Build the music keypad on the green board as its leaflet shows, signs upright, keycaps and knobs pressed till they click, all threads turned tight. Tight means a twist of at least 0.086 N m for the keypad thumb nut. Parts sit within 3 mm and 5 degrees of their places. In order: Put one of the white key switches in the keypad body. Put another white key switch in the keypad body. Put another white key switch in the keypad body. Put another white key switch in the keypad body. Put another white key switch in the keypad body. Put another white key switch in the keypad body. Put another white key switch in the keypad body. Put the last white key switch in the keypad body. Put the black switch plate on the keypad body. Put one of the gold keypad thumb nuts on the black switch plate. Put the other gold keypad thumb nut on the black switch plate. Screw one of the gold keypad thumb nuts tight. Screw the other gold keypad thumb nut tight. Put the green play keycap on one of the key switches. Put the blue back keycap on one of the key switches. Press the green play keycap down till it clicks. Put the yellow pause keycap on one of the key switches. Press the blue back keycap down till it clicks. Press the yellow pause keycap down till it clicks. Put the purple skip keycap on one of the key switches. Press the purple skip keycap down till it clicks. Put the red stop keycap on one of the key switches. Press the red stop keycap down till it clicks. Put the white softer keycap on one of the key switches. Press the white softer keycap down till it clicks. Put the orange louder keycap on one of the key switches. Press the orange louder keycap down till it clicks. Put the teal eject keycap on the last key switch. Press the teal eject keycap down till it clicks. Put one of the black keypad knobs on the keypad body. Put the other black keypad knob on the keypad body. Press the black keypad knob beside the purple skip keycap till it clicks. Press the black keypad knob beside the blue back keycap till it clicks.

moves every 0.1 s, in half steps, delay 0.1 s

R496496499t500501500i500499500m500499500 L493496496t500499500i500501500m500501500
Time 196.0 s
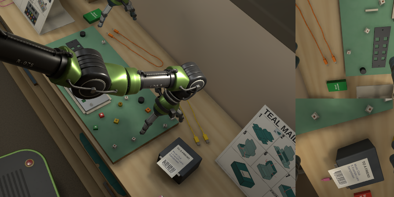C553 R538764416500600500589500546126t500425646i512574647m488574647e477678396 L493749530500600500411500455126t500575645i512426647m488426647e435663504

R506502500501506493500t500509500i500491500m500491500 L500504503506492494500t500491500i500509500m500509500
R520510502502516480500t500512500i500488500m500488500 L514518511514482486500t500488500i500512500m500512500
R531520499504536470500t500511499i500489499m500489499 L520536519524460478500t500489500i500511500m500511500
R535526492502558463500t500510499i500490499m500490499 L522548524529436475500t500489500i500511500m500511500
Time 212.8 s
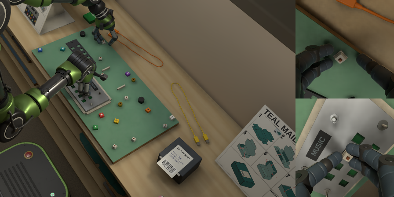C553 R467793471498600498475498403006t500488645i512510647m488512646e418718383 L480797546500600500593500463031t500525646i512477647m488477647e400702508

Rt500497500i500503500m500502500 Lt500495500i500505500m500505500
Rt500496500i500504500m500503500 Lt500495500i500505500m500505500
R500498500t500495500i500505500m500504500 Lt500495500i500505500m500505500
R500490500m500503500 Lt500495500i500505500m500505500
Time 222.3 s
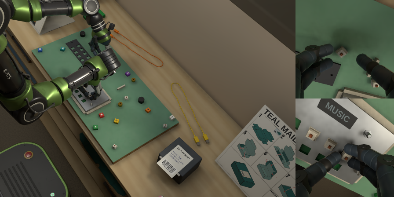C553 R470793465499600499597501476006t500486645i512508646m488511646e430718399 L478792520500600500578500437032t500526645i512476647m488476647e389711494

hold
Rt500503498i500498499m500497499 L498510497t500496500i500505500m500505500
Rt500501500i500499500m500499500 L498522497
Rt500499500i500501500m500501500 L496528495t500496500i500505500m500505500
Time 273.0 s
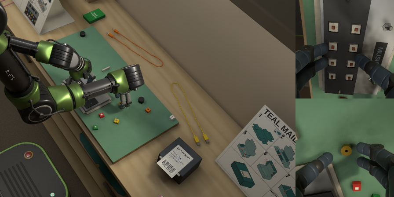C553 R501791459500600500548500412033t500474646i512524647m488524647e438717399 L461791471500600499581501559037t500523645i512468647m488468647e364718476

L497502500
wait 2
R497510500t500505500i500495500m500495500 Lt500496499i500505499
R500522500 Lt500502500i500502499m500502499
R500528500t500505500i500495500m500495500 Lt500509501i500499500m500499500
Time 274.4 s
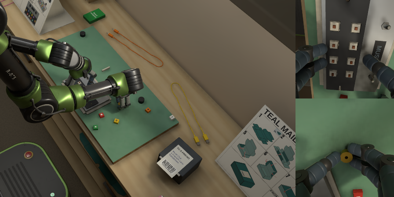C553 R501796460500600500548500412010t500486647i512513647m488513648e439716400 L461789471500600499581501559050t500535645i512467646m488467646e363718477

R497486500t500507496i500495497m500495497
R499474498
R499464498t500507498i500494498m500494498
R499470498
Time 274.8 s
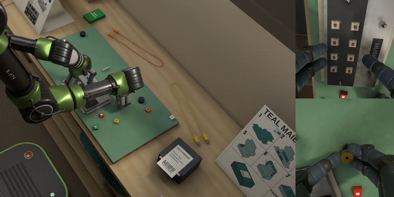C553 R501793459500600500548500412009t500487645i512512646m488513647e438717399 L461787471500600499581501559050t500534645i512467646m488467646e363718477

hold
hold
hold
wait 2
L495482504500486500500t500496500i500504500m500504500
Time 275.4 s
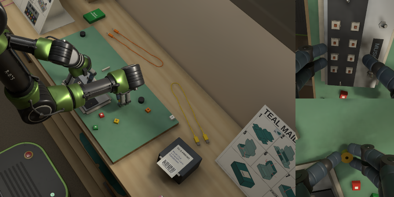C553 R501791459500600500548500412008t500487646i512512647m488513647e438717399 L461787471500600499581501559050t500534645i512467646m488467646e363718477

L492470509500468500500m500505500
L486470515500438500500t500495500i500505500m500505500
L481482522500412500500t500495500i500504500m500505500
L479494526500396500500t500495500i500504500m500504500
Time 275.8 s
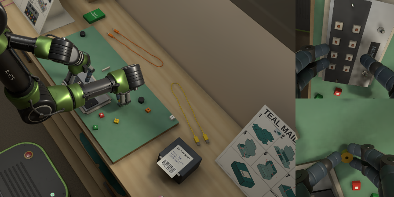C553 R501791459500600500548500412008t500487646i512512647m488513647e438717399 L460783472500600498570501571042t500531645i512471646m488471646e363718476

R496496501500498500500 L479498528501388502500t500498500i500501500m500502500
R482482499500484500500 L477498530501386502500t500495499i500504499m500504499
R462468496500464500500 L477498530501386502500t500499500i500501500m500501500
R430464490500432500500 L477498530501388502500t500496500i500503500m500503500
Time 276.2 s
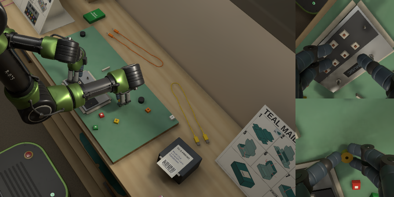C553 R500790459500600500550500413008t500487646i512512647m488513647e437717399 L457783477501600498514502599034t500526645i512474646m488475646e369718476

R399470485500404500500 L477498530500390500500t500501501i500500501m500499501
R382482483500386500500 L473496530496396488500
R378494484498384501500 L473492530491402472500m500499500
R398506487500402503500 L470490530487404462500t500501500
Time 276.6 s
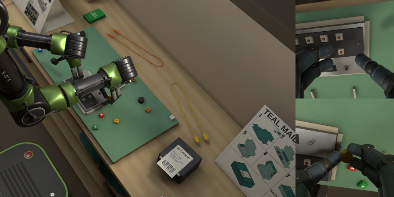C553 R486785457501600500584499446008t500487646i512512647m488513647e432718397 L454783482504600499452503587032t500525646i512475647m488476647e374717476

R422514489500426503500 L470488530483400458500
R454512492500456503500 L472490529478392461500
L473492528476382468500
R494502499 L476494528470374477500
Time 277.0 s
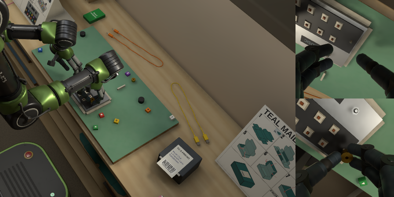C553 R472787455500600501600500491008t500487646i512512647m488513647e427718395 L449781487528596499414525545033t500525646i512475647m488476647e363718478

L476496528468370487500
L477500530466370498500
L477502530466372508500
L479504528466378518500
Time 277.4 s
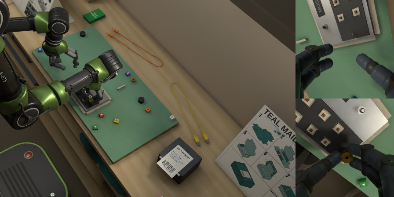C553 R472787455500600500600500494008t500487646i512512647m488513647e428718395 L445780493534594508414535461033t500526646i512475647m488476646e357718478

L479506528466384525500
L479508528470394533500
L480508530472400536500
L480506530477402530500
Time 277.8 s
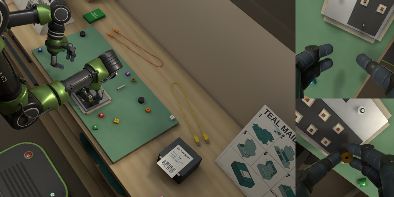C553 R472787455500600500600500494008t500487646i512512647m488513647e428718395 L442782497517598508450515415033t500526646i512475647m488476646e360718479

L479504528483400520500
L476502528491396512500
R496498498 L475500526496392505500
L475500526498390501500
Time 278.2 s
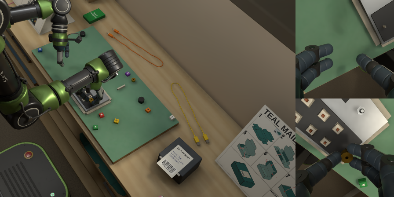C553 R472787456500600500600500494008t500487646i512512647m488513647e428718395 L439783502500600501505501400033t500526646i512475647m488476646e361718480

L475498526500388500500
L476498528502388499500
L477498530502388499500
L479500528502388499500
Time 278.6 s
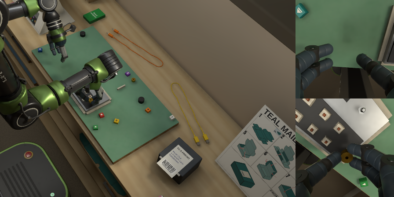C553 R471787455500600500600500494008t500487646i512512647m488513647e428718395 L435783507499600499565500424033t500526646i512475647m488476646e351718475

L478500527503390498500
L481498522503410498500
L486498515503434498500
L492498509502462499500
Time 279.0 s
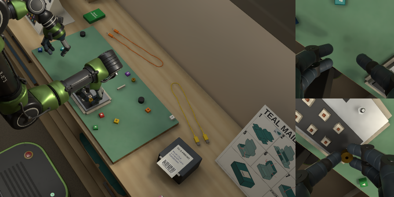C553 R471787455500600500600500494008t500487646i512512647m488513647e428718395 L431783512500600499598500482033t500526646i512475647m488476646e342717469

hold
hold
hold
hold
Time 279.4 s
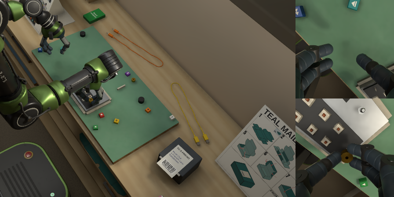C553 R471787455500600500600500494008t500487646i512512647m488513647e428718395 L430783513500600499600500494033t500526646i512475647m488476646e341717468

R499500498499500498500 L499498498
R499506498
R500508497
R502510499
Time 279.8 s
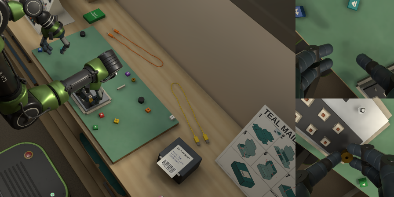C553 R472788455500600500600500494008t500487646i512512647m488513647e428718395 L430783513500600500600500494033t500526646i512475647m488476646e341717468

R499510498
R499510498
R497508500
R499508498
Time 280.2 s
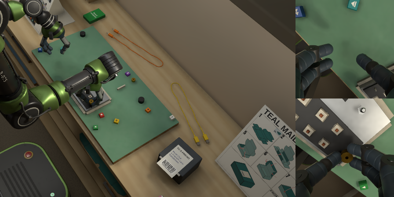C553 R472790455500600500600500494008t500487646i512512647m488513647e428718395 L430783513500600500600500494033t500526646i512475647m488476646e341717468

R499506498
R499504498
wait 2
R513480510500514500500t500503499i500498499m500497499
R529462526500532500500t500499500i500499500m500499500
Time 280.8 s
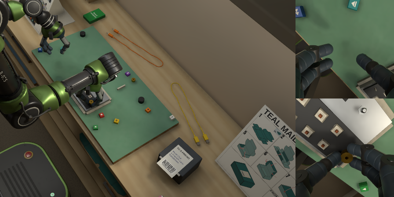C553 R472791455500600500600500494008t500487646i512512647m488513647e428718396 L430783513500600500600500494033t500526646i512475647m488476646e341717468

R560458553502562499500t500499500i500502500m500501500
R582470573502586499500t500499499i500504500m500504500
R596486585500604500500t500491500i500510500m500510500
R600494590500610500500t500489500i500511500m500511500
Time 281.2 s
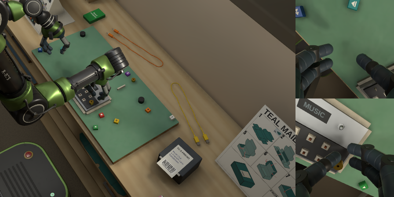C553 R482785464501600499591499458013t500485646i512514646m488515647e435717401 L430783513500600500600500494033t500526646i512475647m488476646e341717468

R603498591502612499500
R603504591502612499500
R603516591503612498500
R599528589503608498500i500501500
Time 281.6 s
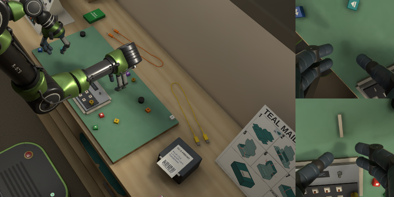C553 R500786480499600498547499412032t500475646i512524646m488524647e445713410 L430783513500600500600500494033t500526646i512475647m488476646e340717468

R581532575503590498500
R559528556503568498500
R533518530502540496500
hold
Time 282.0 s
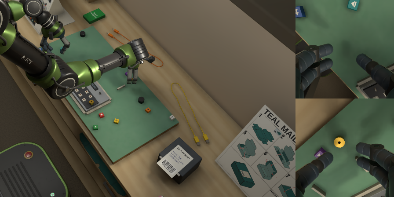C553 R512790491499600499502499400033t500475646i512524646m488525647e452709418 L430783513500600500600500494033t500526646i512475647m488476646e340717468

hold
R499498498
hold
hold
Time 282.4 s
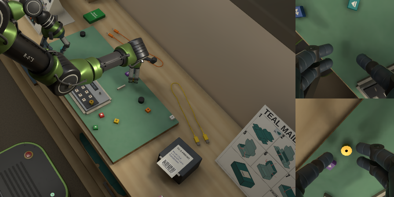C553 R514791493500600500493500400033t500475646i512524646m488525647e453708419 L430783513500600500600500494033t500526646i512475647m488476646e340717468

hold
hold
R499500498
R499500498
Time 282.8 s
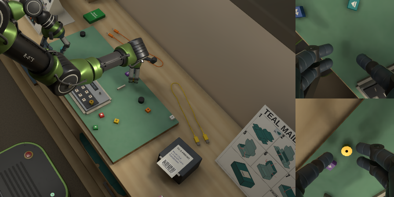C553 R514792493500600500493500400033t500475646i512524646m488525647e453708419 L430783513500600500600500494033t500526646i512475647m488476646e340717468

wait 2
R499510498t500505500i500496500m500495500
R499522498m500494500
R499526498t500506500i500495500
R499522498t500506500i500495500m500494500
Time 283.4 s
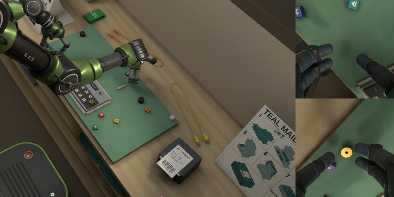C553 R514793493500600500493500400027t500478646i512522646m488521647e454707420 L430783513500600500600500494033t500526646i512475647m488476646e340717468

R499514498t500506500i500495500m500494500
Rt500506500i500495500m500494500
R499502498501500502500t500506500i500495500m500494500
Rt500506500i500495500m500494500
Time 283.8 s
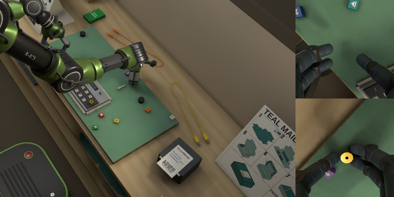C553 R514797493500600500493500400013t500485646i512516646m488515647e455707421 L430783513500600500600500494033t500526646i512475647m488476646e340717468

Rt500501499i500495500m500499499
R498498497t500503499i500499500m500497499
R498494497t500506497i500497498m500495497
R499486498t500508497i500496498m500494498
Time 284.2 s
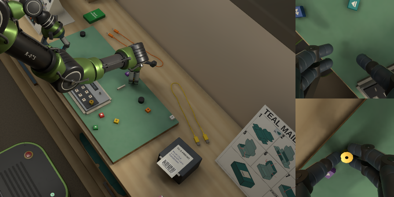C553 R514797493500600500493500400009t500487646i512513647m488513647e455706421 L430783513500600500600500494033t500526646i512475647m488476646e340717468

R499474498m500494498
R494462499
R478452497
R454450495500496500500
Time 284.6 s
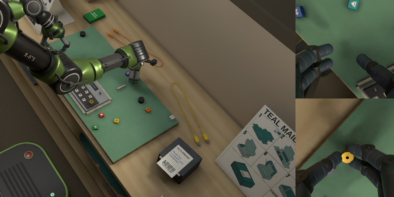C553 R514793493500600500493500400007t500488645i512513646m488512647e454708419 L430783513500600500600500494033t500526646i512475647m488476646e340717468

R410458490500492500500
R375468486500490500500
R351480484500488500500
R344490482500488500500
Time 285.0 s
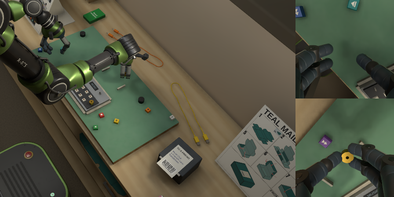C553 R499786492500600500498500400007t500488645i512513646m488512647e439715409 L430783513500600500600500494033t500526646i512475647m488476646e340717468

R341496481500486500500
R341500481500486500500
R342502483498486501500
R348504484500488503500
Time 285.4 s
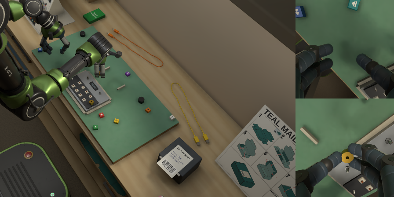C553 R472785489501600500506500400007t500488645i512513646m488512647e426718397 L430783513500600500600500494033t500526646i512475647m488476646e341717468

R374510485500490503500
R406516488501492502500
R447514492
R475508496
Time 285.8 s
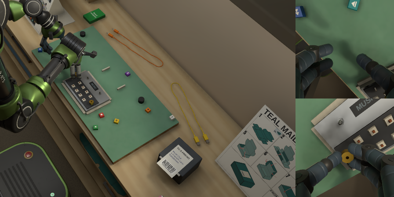C553 R453786487500600500511500401007t500488645i512513646m488512647e422718390 L430783513500600500600500494033t500526646i512475647m488476646e341717468

hold
hold
hold
hold
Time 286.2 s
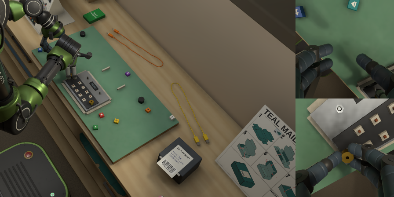C553 R450788487500600500512500401007t500488645i512513646m488512647e422718389 L430783513500600500600500494033t500526646i512475647m488476646e341717468

R497502500496500498500
R496506501494500495500
R496510501
R497510500496500498500
R499510498
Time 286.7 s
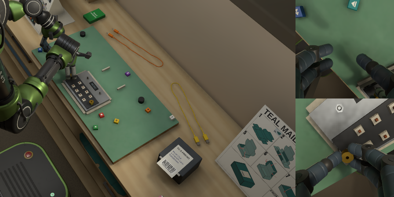C553 R450789487502600497512497401007t500488645i512513646m488512647e422718390 L430783513500600500600500494033t500526646i512475647m488476646e341717468

R499508498
R499510498
R499508498
hold
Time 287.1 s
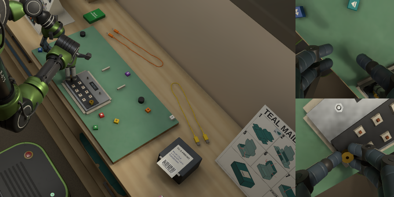C553 R449791487502600496512496401007t500488645i512513646m488512647e422718391 L430783513500600500600500494033t500526646i512475647m488476646e341717468

R499502498t500506498i500495498
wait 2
Rt500503499i500497499m500497499
Rt500499500i500500501m500499500
Rt500498500i500502500m500502500
Rt500497500i500503500m500503500
Rt500496500i500504500m500504500
Rt500495500i500505500m500505500
